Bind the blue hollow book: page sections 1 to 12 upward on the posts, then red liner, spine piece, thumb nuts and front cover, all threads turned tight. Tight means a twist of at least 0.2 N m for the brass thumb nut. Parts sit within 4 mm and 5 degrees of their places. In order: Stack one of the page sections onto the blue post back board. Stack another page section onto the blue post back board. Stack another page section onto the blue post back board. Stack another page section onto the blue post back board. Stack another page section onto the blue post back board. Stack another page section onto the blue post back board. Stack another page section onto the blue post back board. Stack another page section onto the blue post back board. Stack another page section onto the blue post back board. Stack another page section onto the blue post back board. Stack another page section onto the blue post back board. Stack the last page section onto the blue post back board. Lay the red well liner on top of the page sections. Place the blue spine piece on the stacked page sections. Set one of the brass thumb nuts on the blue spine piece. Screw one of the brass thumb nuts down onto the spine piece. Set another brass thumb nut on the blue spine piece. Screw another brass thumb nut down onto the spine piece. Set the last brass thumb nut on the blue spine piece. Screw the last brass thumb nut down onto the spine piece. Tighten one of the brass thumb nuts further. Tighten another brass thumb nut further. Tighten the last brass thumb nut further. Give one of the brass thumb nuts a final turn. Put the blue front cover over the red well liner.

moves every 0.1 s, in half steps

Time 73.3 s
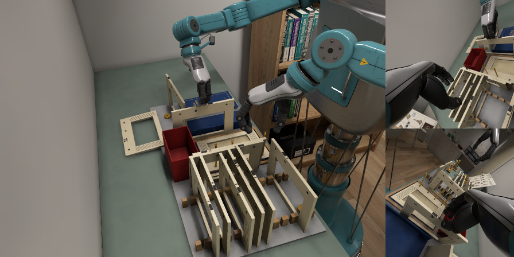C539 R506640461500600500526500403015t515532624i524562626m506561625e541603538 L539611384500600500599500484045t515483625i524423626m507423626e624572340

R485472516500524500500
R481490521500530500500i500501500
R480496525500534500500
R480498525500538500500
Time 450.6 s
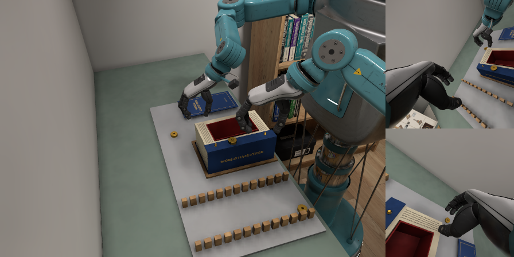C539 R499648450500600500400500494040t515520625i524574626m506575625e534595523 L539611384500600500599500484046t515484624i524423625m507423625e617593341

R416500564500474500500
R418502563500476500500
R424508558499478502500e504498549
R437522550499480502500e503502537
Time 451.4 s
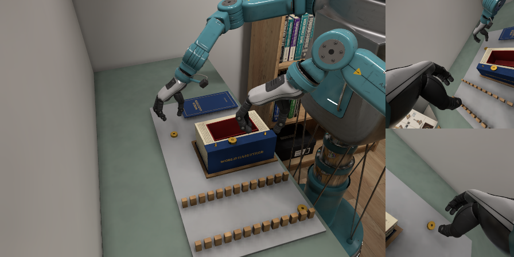C539 R478664467500600501404501473040t515520625i524574626m506575625e535601537 L539611384500600500599500484046t515484624i524423625m507423625e617593341

R500582500
R502566499e506528487
R502540501
R500518500
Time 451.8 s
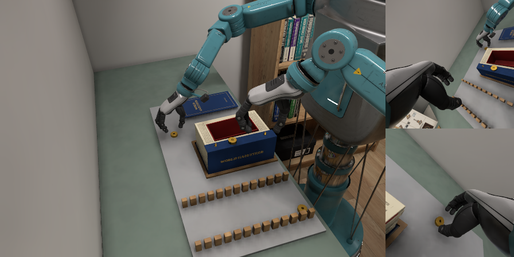C539 R478676467500600500404500473040t515520625i524574626m506575625e537607535 L539611384500600500599500484046t515484624i524423625m507423625e617593341

R500508500
hold
hold
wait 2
R501508498
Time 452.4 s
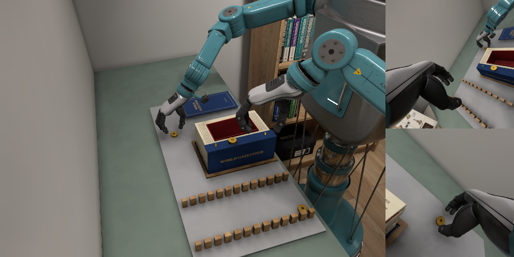C539 R478677467500600500404500473040t515520625i524574626m506575625e537608534 L539611384500600500599500484046t515484624i524423625m507423625e617593341

R501516498
R502522499
R502524501499498498500
R502520501
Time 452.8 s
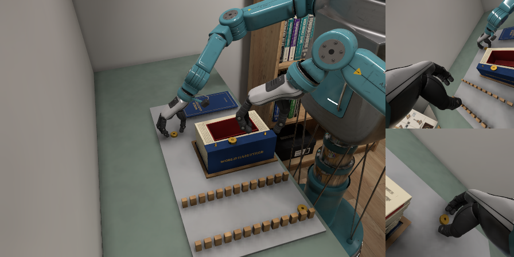C539 R478681466501600500404501472040t515520625i524574626m506575625e537610533 L539611384500600500599500484046t515484624i524423625m507423625e617593341

R500512500500500500500
R500506500
hold
hold
Rt500504500i500497500m500497500
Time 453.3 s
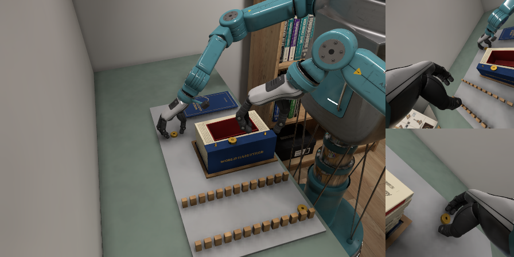C539 R478683466500600500404500472040t515520625i524574626m506575625e538611533 L539611384500600500599500484046t515484624i524423625m507423625e617593341

Rt500510500i500491500m500492500
Rt500513500i500488500m500488500
Rt500512500i500488500m500488500
Rt500505500i500494500m500495500
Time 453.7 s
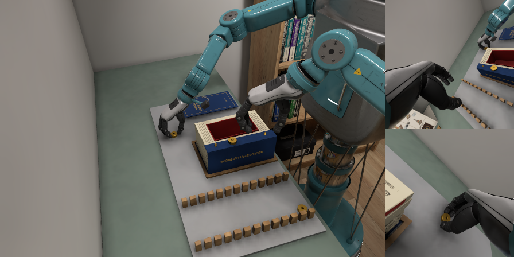C539 R478683466500600500404500472020t515530625i524564626m506564626e538611533 L539611384500600500599500484046t515484624i524423625m507423625e617593341

Rt500502499i500498499m500500499
R500502500t501507497i499497498m500499498
Rt501511496i499495498m500496498
Rt501512496i499494498
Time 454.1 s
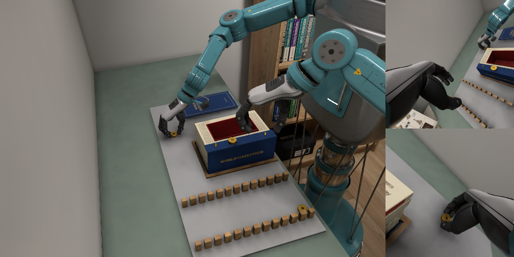C539 R478683466501600500404501472019t515530624i524563626m506564625e538611533 L539611384500600500599500484046t515484624i524423625m507423625e617593341

Rt501511497
Rm500495498
hold
hold
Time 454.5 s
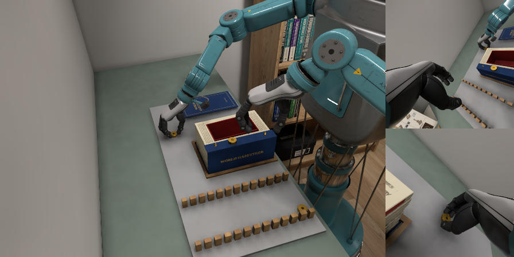C539 R478683466501600500404500472018t515531624i524563625m506564625e538611533 L539611384500600500599500484046t515484624i524423625m507423625e617593341

hold
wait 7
R500494500
R500486500
R500470500
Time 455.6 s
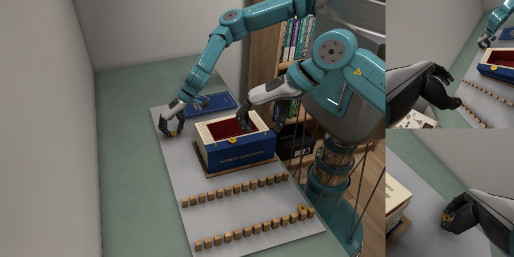C539 R478681466500600500404500472018t515531624i524563625m506564625e537610533 L539611384500600500599500484046t515484624i524423625m507423625e617593341

R500452500
R498428499
R500414500e490450518
R500406500
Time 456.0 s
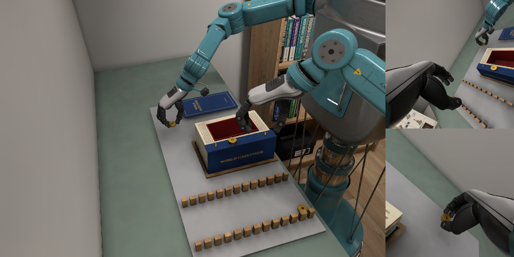C539 R478668466500600500404500472018t515531624i524563625m506564625e536603537 L539611384500600500599500484046t515484624i524423625m507423625e617593341

R502406499
R509412497501496498500
R521422492501492498500
R543448482500482500500
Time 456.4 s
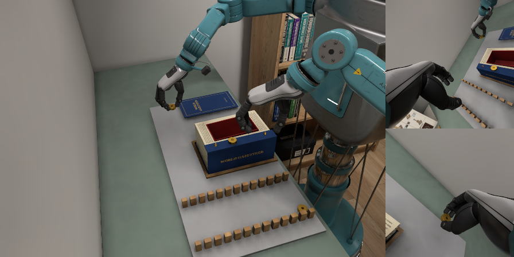C539 R480649465501600500405501469018t515531624i524563625m506564625e535594540 L539611384500600500599500484046t515484624i524423625m507423625e617593341

R565476472500474500500
R580492464500468500500e502492513
R589498460500466500500e501492509
R593500462500464500500
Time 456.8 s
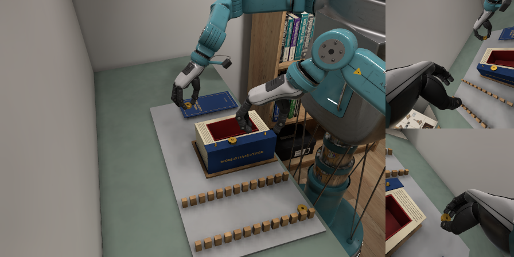C539 R496645458500600500414500449018t515531624i524563625m506564625e535592542 L539611384500600500599500484046t515484624i524423625m507423625e617593341

R593500462501462498500t502510497i499494498
R594500460501462498500
R594500458499462498500
R594500460499464498500
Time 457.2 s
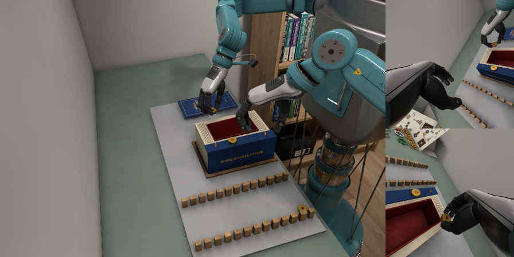C539 R516646450500600500431500428018t515530624i524563625m506564625e535593541 L539611384500600500599500484046t515484624i524423625m507423625e617593341

R594498460500464500500e495496475
R594500460500462500500e495494469
R592500459501462498500
R591500461501464498500
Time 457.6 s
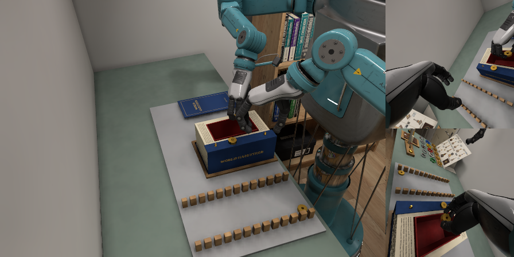C539 R536645441500600500453500412018t515530624i524563625m506564625e534593535 L539611384500600500599500484046t515484624i524423625m507423625e617593341

R589500462498464499500
R574508470498470499500
R555518477501478498500
R531530487501488498500
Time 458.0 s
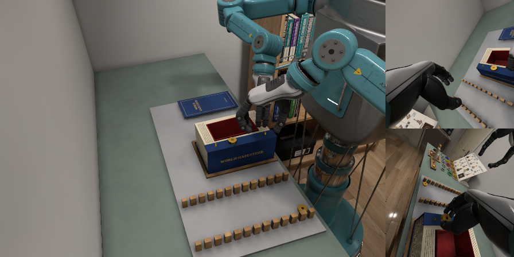C539 R552647434500600500474500403018t515530624i524563625m506564625e534595527 L539611384500600500599500484046t515484624i524423625m507423625e617593341

R514534494500494500500
R504526499
R500514500
hold
